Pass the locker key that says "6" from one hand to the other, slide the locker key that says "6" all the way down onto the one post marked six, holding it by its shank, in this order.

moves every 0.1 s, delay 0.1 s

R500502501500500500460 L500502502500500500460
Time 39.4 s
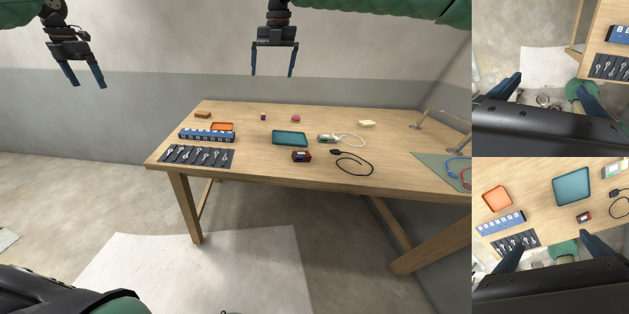C537 R530527400500600500597500476110e625493322 L371536399500600500597500475110e321507289

R498504501499500500460 L500504500500500500460
R495506500498500500460 L499508497500500500460
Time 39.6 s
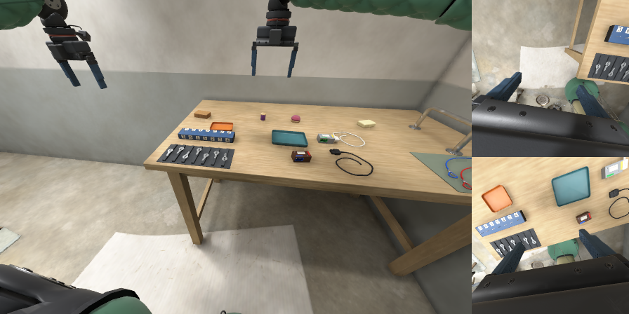C537 R530528400500600500597500475097e625493322 L371536399500600500597500476097e321507289

R489512497495499501460 L498515493500500500460
R483518495493498501461 L496523489500500500460e489519485
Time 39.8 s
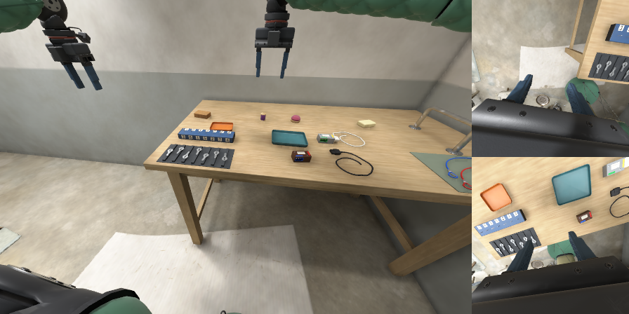C537 R529529399500600498597500476066e624493323 L370538398500600500597500475058e320509288

R478522494491498501500 L495528486500500500472e488519480
R476524492490497502500 L495531483e489514475
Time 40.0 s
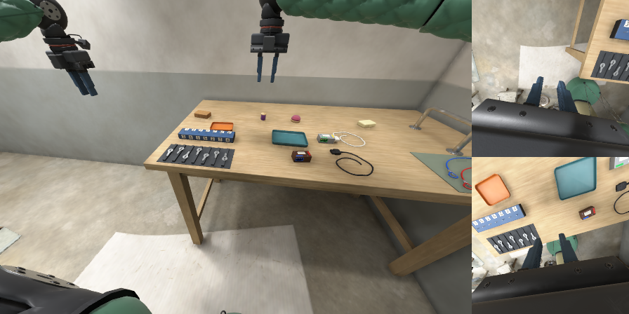C537 R525533398499600492597499477031e622496325 L369543395500600501597501476020e319513286

R474526492489497502500 L497534483e494497470
R471529491487497502500 L497537480e498484465
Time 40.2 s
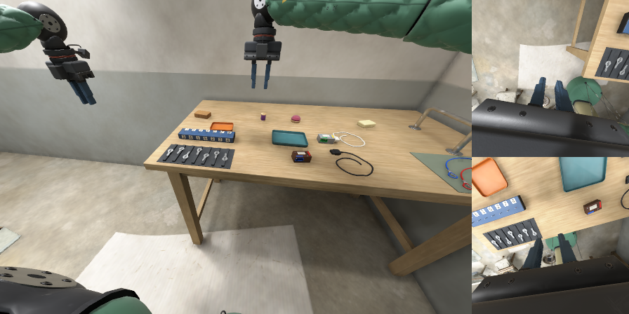C537 R519538396498599484598499480031e619498329 L368550391500600501597500476019e317516282

R468533489486497502500 L498541477e498486465
R466534489485497502500 L509542482
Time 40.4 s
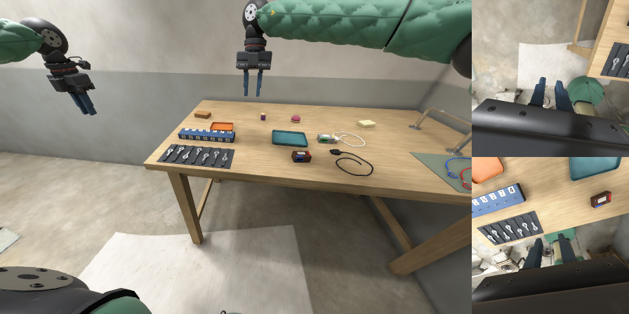C537 R514543394497597477598498481031e615502333 L368556387500600501597501476019e316513276

R465535488485496502500 L522538489500501499500
R469533490486496503500e477522517 L532523501501501499500
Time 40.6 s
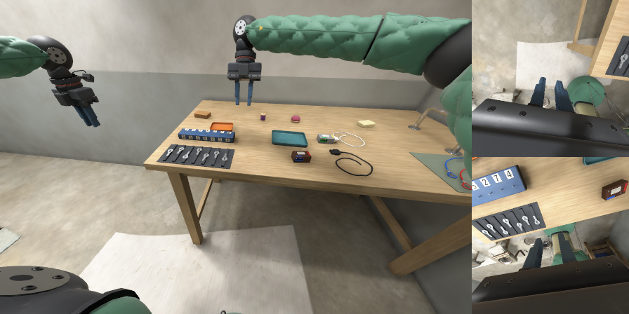C537 R505552391497593463599498485031e609508338 L371567382500600501597500475019e315513272

R472531491487497503500 L539508511501501500500
R476528492489498502500 L538501515501502500500
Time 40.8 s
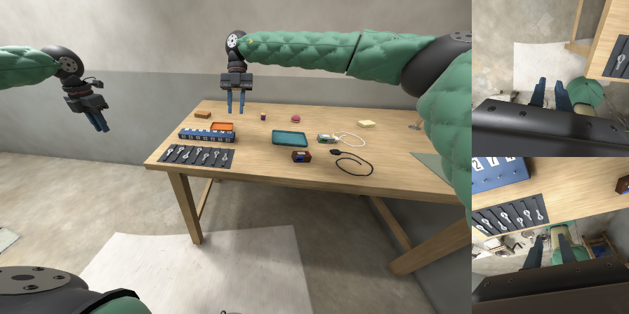C537 R500557389496590456599498487031e604514342 L376571382501600502597500475019e315516274

R482523495492498501500 L529498514e502511521
R485519495494498501500 L523495512e505492513
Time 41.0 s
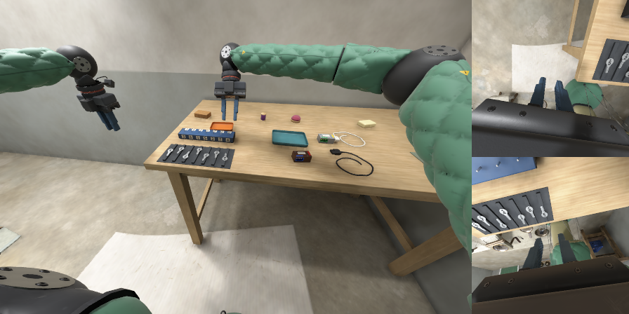C537 R493564387496585447599498489031e599519345 L386571385501600502596500473019e315522282

R487518495494499501500 L522495511e510472509
R487522495494499501500 L525495513501501500500e517455508
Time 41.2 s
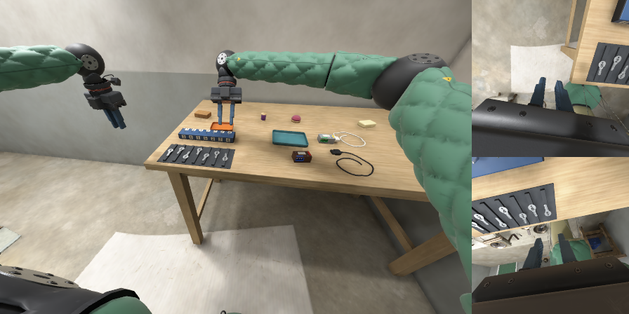C537 R490567385496582443600498491031e597523347 L390570388500600502596500473019e317521286

R485528495493498502500 L531493517e522452513
R485533495493498502500 L535492519501501499500e522461517
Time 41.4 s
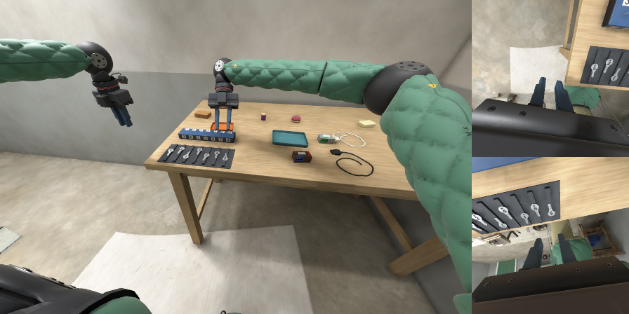C537 R487571385496580441600499491031e594526349 L394569390500600503596501472019e321510289

R487533497494499501500 L534493519
R489529497495499500500 L529493516502501499500
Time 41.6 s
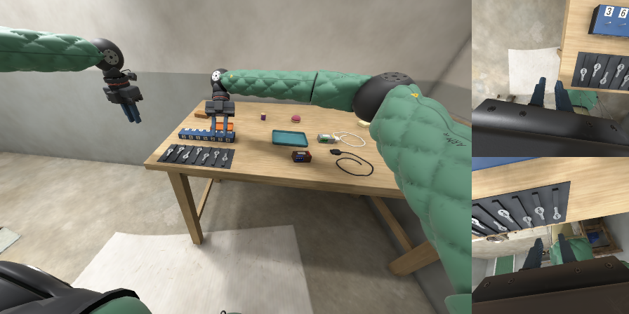C537 R483580383496576435600500493031e590532351 L404567394500600503596501471019e327500295

R493521498497499500500 L521495511
R495514498498500501500e498504501 L513497507
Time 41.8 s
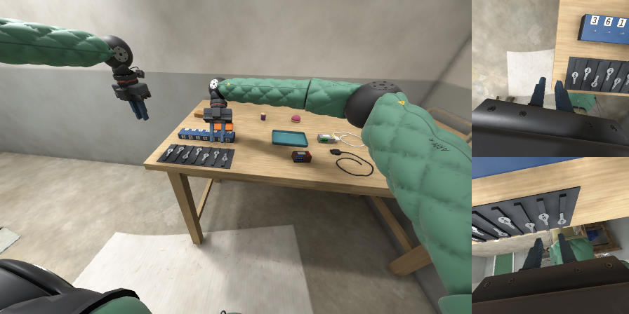C537 R481585382497574433600499494031e588537352 L409565397500600504596501471019e331495299

R498507500 L506499504
R499504501
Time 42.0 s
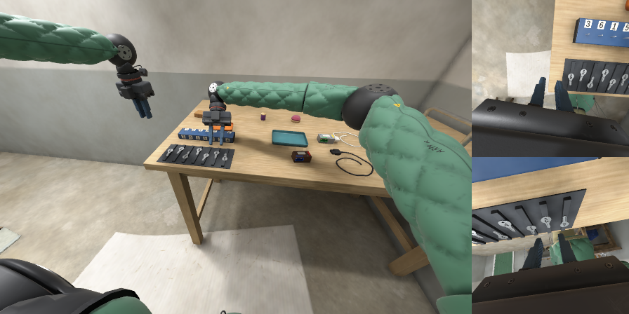C537 R480587382496573432600500494031e587539352 L412564398501600505596501471019e334492301

R500502501 L500502502500500499500
hold
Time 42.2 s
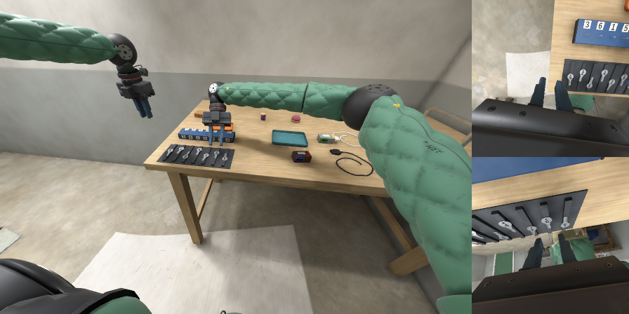C537 R480587382496573432600500494031e587539352 L412564398501600505596500471019e334492301

hold
L501501501
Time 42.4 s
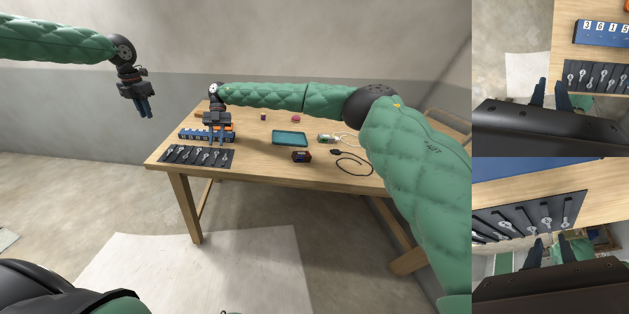C537 R480587382496573432600500494031e587539352 L412564399502600505596500471019e334493301

R501503501
R501503502 L501502501
hold
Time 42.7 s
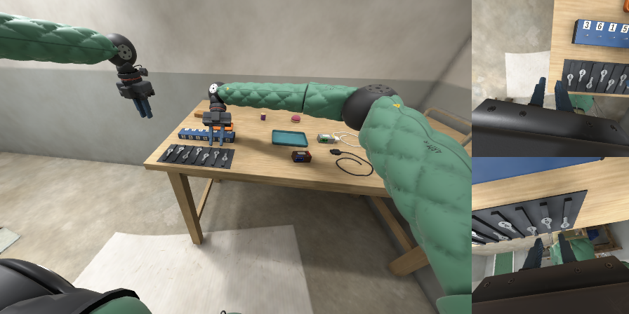C537 R480588382496573432600500494031e587539352 L412564399502600505596500471019e334492301

R500502501
R500502501
hold
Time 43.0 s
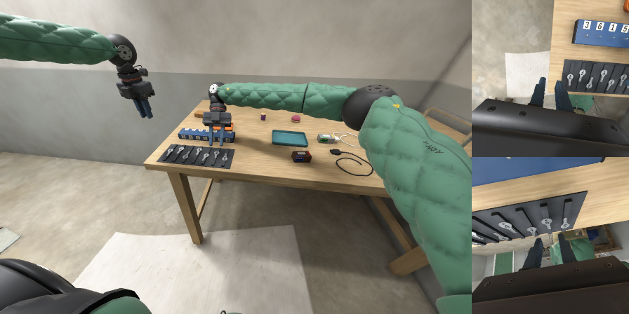C537 R480588382496573432600500494031e587539352 L412565399502600505596500471019e334492301

R500503501
R500506501
R500510501
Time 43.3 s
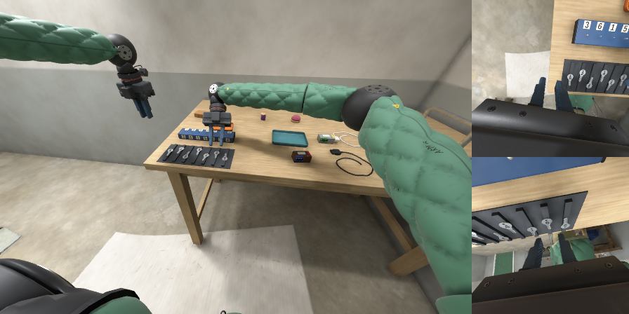C537 R480588382496573432600500494031e587539352 L412565399502600505596500471019e334492301

R501516501
R501519500500499500500
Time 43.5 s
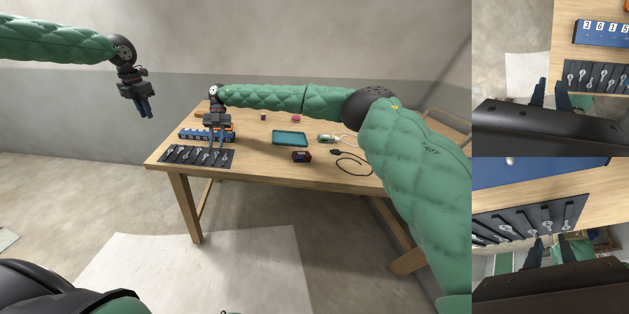C537 R480589382496573432600500494031e587540353 L412565399502600505596500471019e334492301

R501517500
R500513501
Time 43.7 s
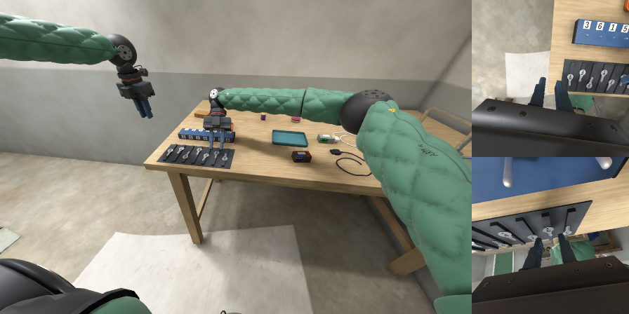C537 R480593382496573432600500494031e587543353 L412565399502600505596500471019e334492301

R500510501
R500507501e500497500
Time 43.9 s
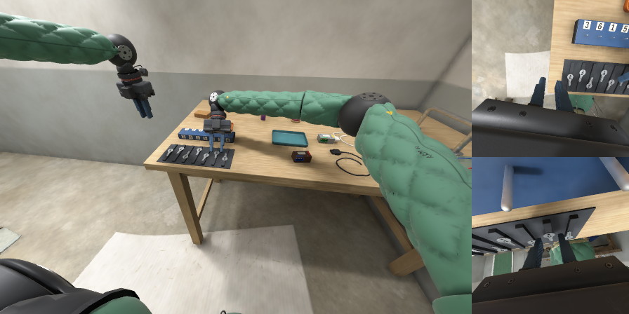C537 R480596382496573432600500495031e587544353 L412565399502600505596500471019e334492301

Re501493499
hold
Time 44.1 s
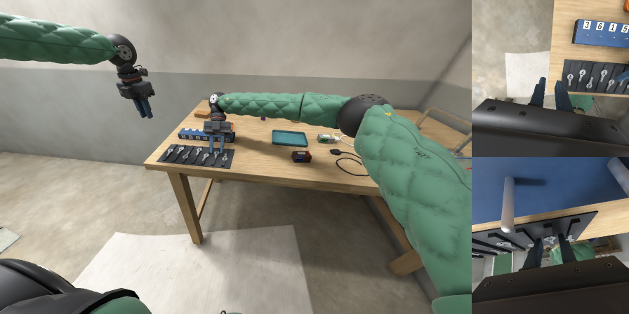C537 R480598382496573432600500495031e586545353 L412565399502600505596500471019e334492301

hold
hold
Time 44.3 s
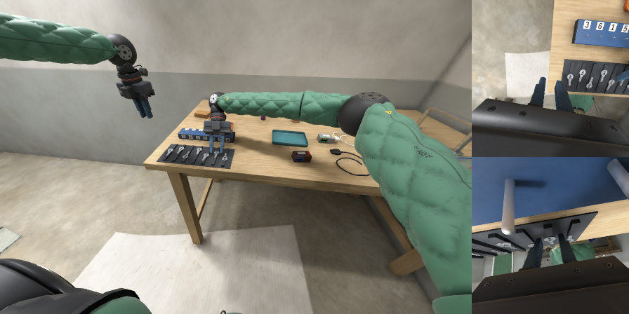C537 R480597382496573432600500495031e586544353 L412564399502600505596500471019e334492301

R501502501500500500469
hold
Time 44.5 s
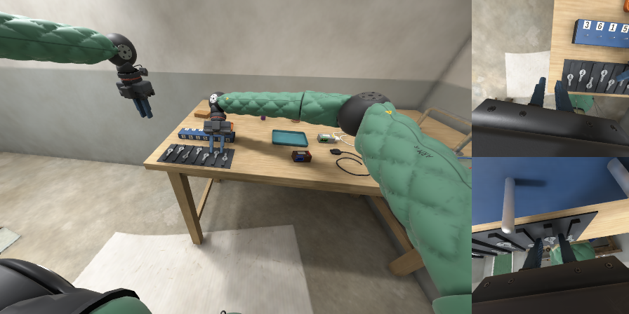C537 R480597382496573432600500495031e586544353 L412564399502600505596500471019e334492301

hold
hold
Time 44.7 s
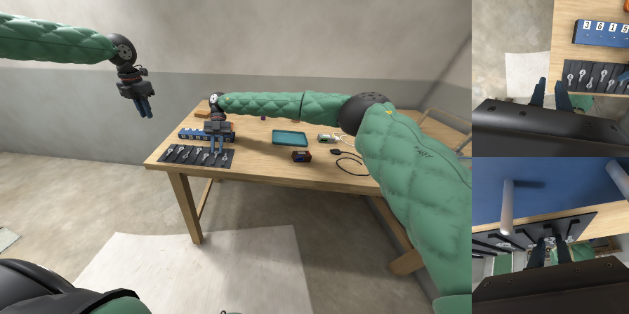C537 R480597382496573432600500495021e586544353 L412564399502600505596500471019e334492301

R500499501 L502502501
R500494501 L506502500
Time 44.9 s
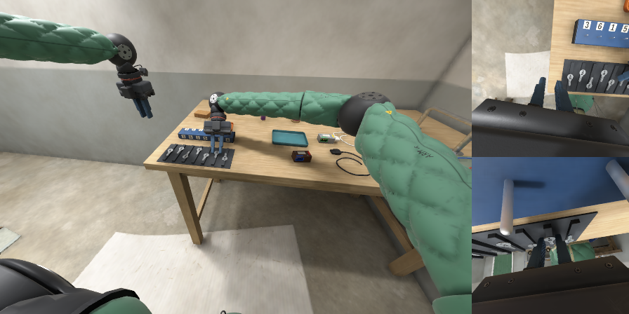C537 R480597382496573432600500495021e586544353 L412564399502600505596500471019e334492301

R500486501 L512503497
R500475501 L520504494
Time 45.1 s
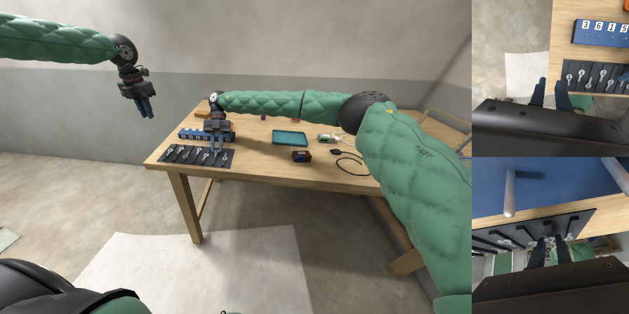C537 R480595382496573432600500495021e587543353 L414565398502600505596500471019e334492302

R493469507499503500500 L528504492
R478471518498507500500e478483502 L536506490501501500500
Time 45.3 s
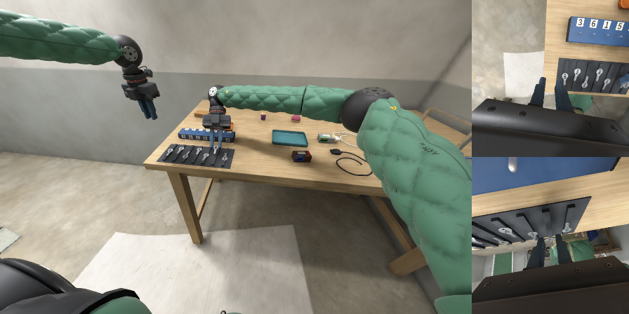C537 R479588382496573432600500494022e587541353 L418565397502600505596500471019e336490303

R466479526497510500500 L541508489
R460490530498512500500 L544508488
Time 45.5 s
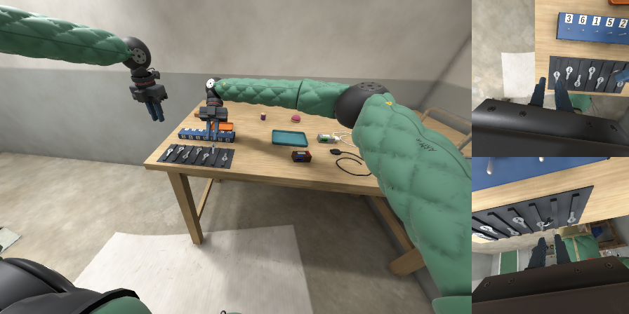C537 R473582387492572431599500488007e582538353 L427566394501600506595500470019e339487305

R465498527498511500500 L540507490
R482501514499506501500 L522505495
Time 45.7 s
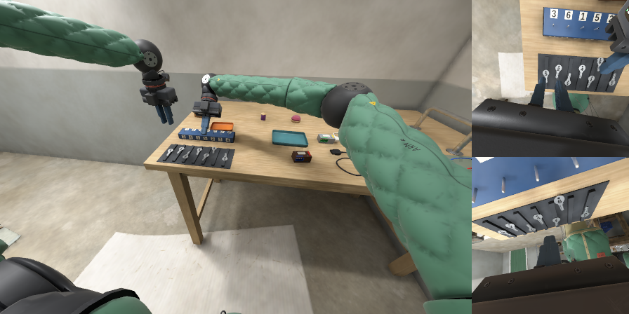C537 R467580392487571431598500481000e573538354 L434568392501600506595500470019e344482309

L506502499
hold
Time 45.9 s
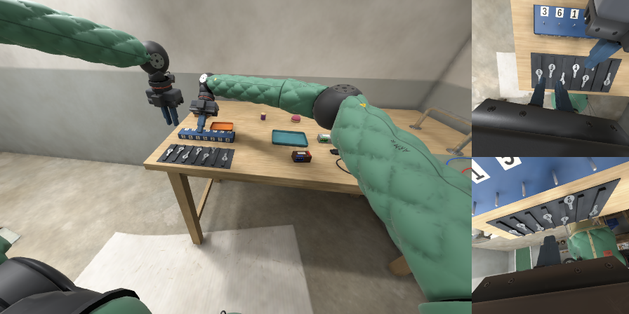C537 R462580395483570431597500476000e568539355 L439569390501600506595501470019e348480311

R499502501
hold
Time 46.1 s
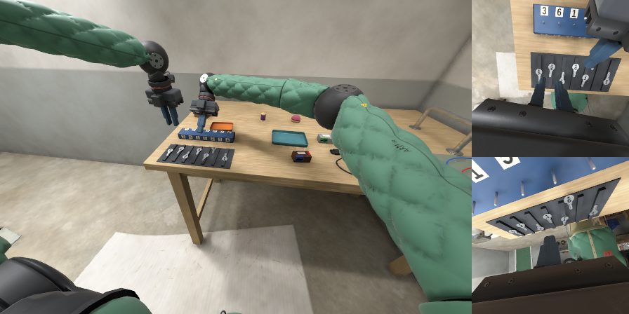C537 R462580395483570431597500476000e569539355 L439568390502600506595500470019e347480311

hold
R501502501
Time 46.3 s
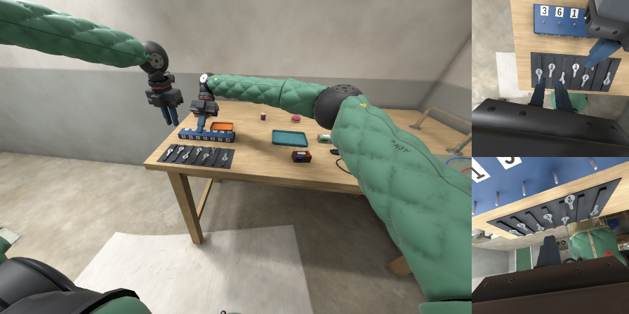C537 R462580395483570431597500476000e569540355 L439568390502600506595500470019e347480311

R502503499
R505505496501499500500
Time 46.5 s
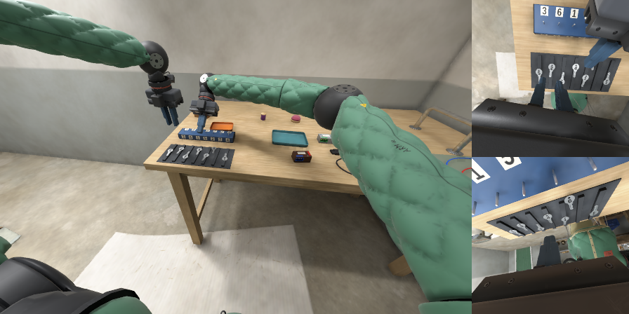C537 R462580395483570431597500476000e569540355 L439568390502600506595500470019e347480311

R511509491502498500500
R517514485503496499500
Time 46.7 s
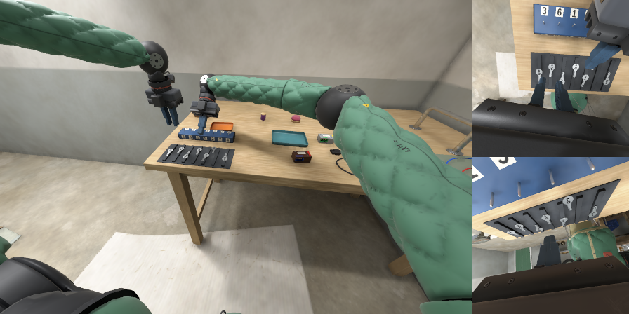C537 R464581393483571432597501477000e570540355 L439568390502600506595500470019e347480311

R522520481503495499500
R524524479503495499500e532499495
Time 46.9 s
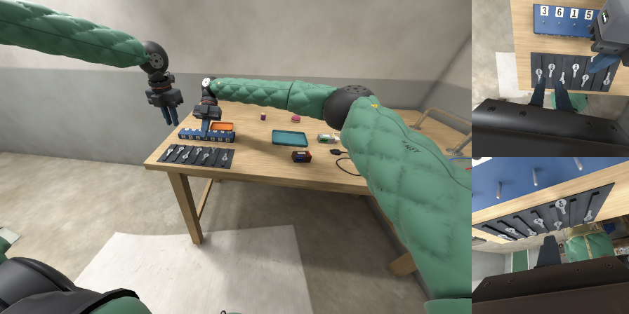C537 R467584391486573433598500479000e575540354 L439568390502600506595500470019e347480311

R521526482503496499500e526499496
R512522489
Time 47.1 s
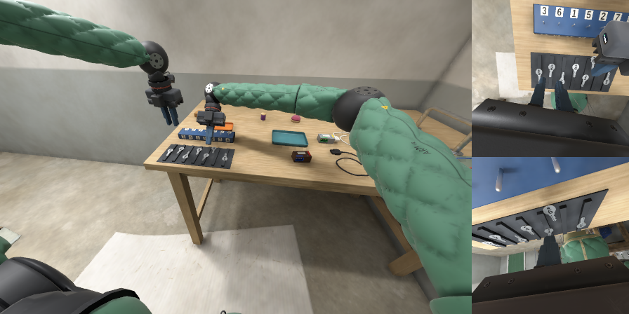C537 R473590385489575434599500484000e582540353 L439568390502600506595500470019e347480311

R506519495500499500500
R502514499
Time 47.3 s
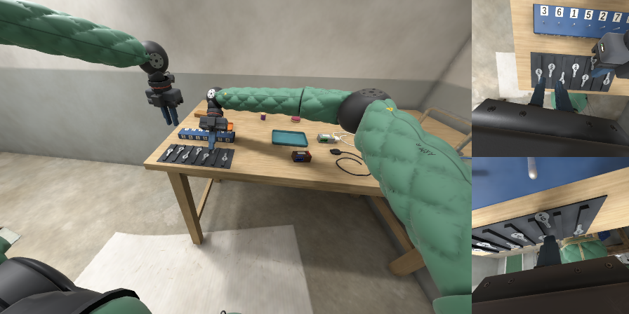C537 R474593383490575435599500484000e585541353 L439568390502600506595500470019e347480311

R501509500
hold
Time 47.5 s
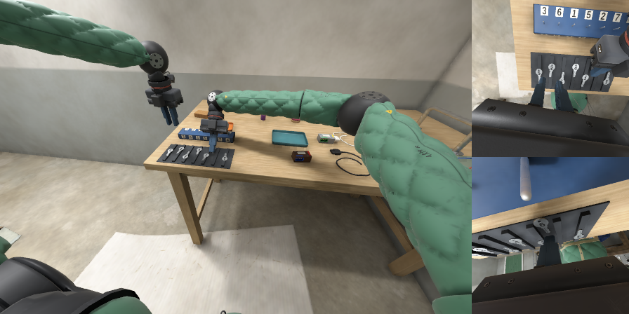C537 R475596382490575435599500485000e586543353 L439568390502600506595500470019e347480311

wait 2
R500502501
R500503501
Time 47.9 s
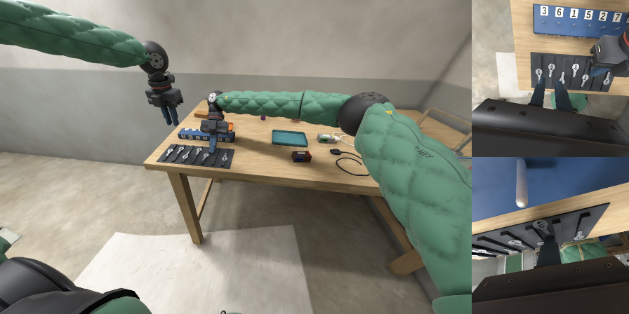C537 R475597382490575435599500485000e586544353 L439568390502600506595500470019e347480311

R500504501
R500504501
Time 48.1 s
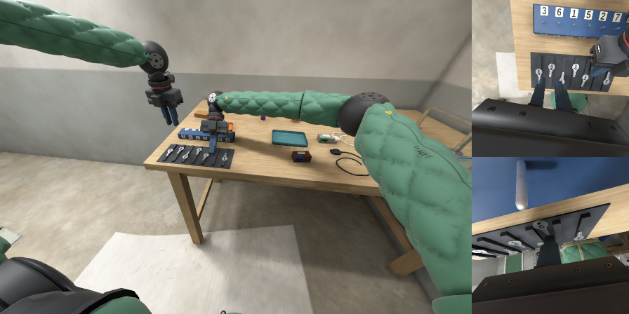C537 R475597382490575435599500485000e586544353 L439568390502600506595500470019e347480311

R500504501
R500504501
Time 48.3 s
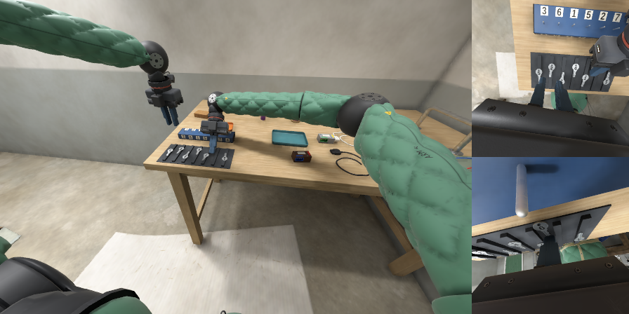C537 R475598382490575435599500485000e586544353 L439568390502600506595500470019e347480311

hold
R500502501
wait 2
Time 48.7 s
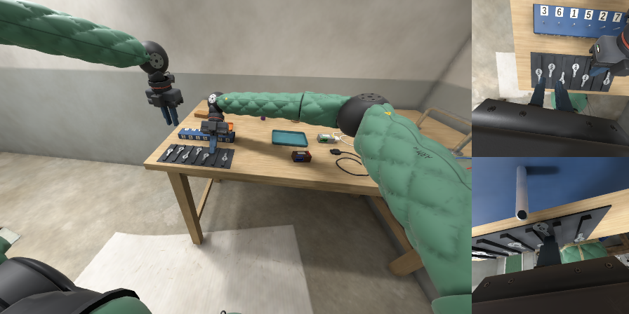C537 R475598382490575435599500485000e586544353 L439568390502600506595500470019e347480311

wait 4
R500502502
R499501504
R499501506
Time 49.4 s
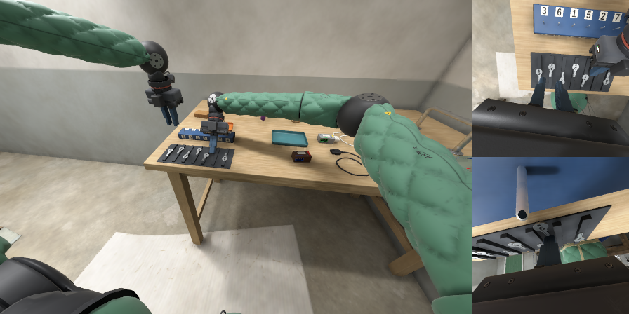C537 R475598382490575435599500485000e586544353 L439568390502600506595500470019e347480311

R499502506
R500502506
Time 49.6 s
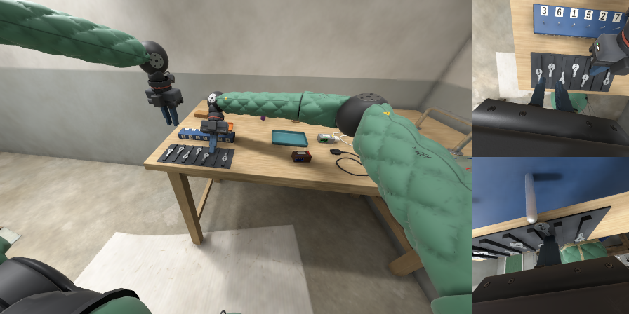C537 R475598383490575435599500485000e585544353 L439568390502600506595500470019e347480311

R500502506
R500502506
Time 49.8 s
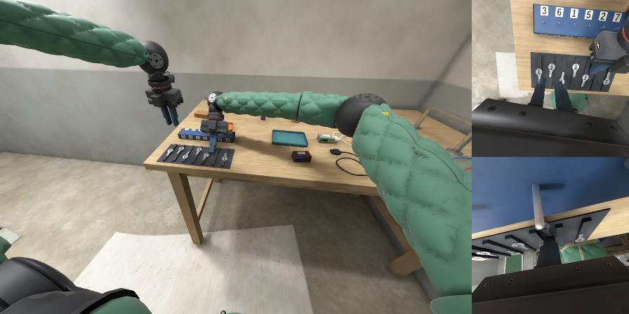C537 R475598384490575435599500485000e585545353 L439568390502600506595500470019e347480311

R499502505
R499502504
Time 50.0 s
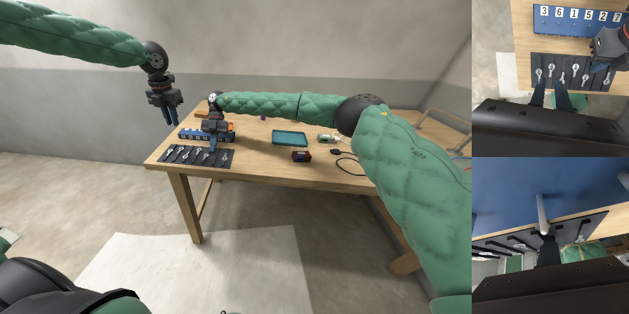C537 R475598385490575435599500485000e584545353 L439568390502600506595500470019e347480311

R500502503
R500502502
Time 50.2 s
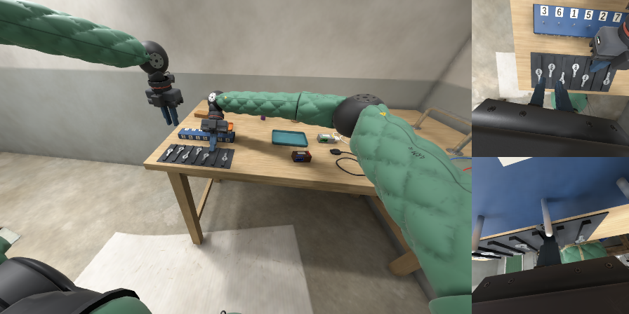C537 R475598386490575435599500485000e584545354 L439568390502600506595500470019e347480311

hold
hold
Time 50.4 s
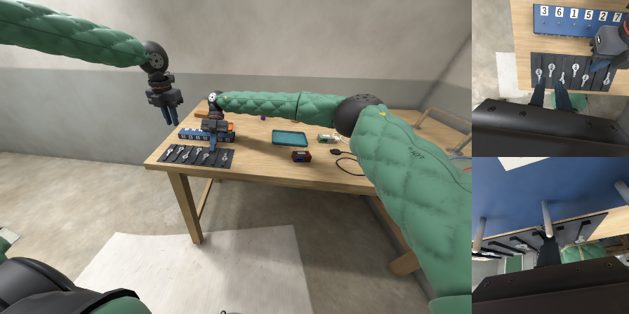C537 R475598386490575435599500485000e584545354 L439568390502600506595500470019e347480311

R500499501501500500500
R500496502
